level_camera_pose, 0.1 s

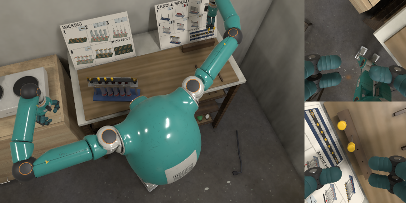R 329 1105 1136, -2 100 0, -4 0 -100, 31, tips 0 -25 130, 12 23 131, -12 23 131. L -507 1068 497, 0 100 1, 46 0 89, 32, tips 0 25 129, 12 -24 131, -12 -24 131. Base. Camera 2193, -2 88 47, 100 2 0
R582776534498600500496500400031t500500500i500500500m500500500 L373767374500600501546500589032t500500500i500500500m500500500 B500500500

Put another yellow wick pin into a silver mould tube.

R586780537499600501496501400030m500501500 L373767374500600500546500589032t500501500m500499500
